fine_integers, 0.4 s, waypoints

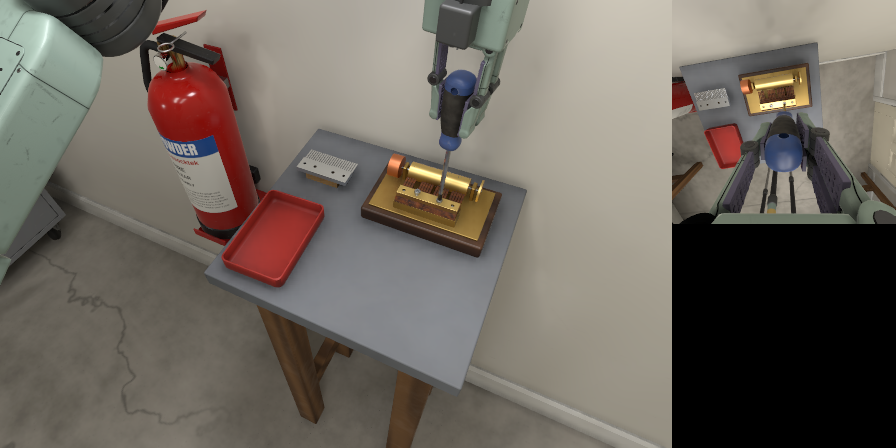R 548 -490 222, 0 0 -100, -53 -85 0, 31. Base. Camera 116 -397 547, 62 8 -78, 7 -100 -5
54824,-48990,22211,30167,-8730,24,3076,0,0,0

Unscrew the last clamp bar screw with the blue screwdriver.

54700,-49103,21916,30716,6504,-11,2149,1,0,-1
